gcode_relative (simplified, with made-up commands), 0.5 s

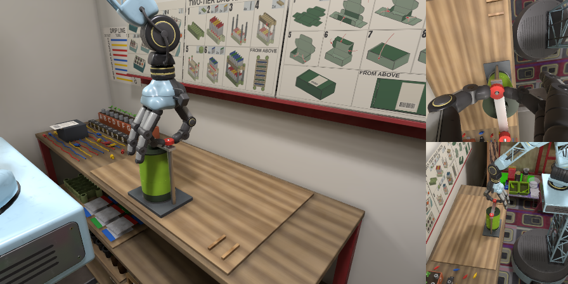R 508 142 996, 0 0 -100, -97 23 0, 21, tips 0 -23 157, 30 95 176, 0 21 160, -30 95 176. Base. Camera 81 -400 1275, 69 62 -38, 66 -75 -2

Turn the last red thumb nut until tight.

G91 G1 X0.0 Y-0.7 Z-0.3 A0.2 B-0.1 C11.4 S24.2
M100 (thumb) 0.0 -11.6 4.4
M100 (middle) 0.0 18.1 9.1
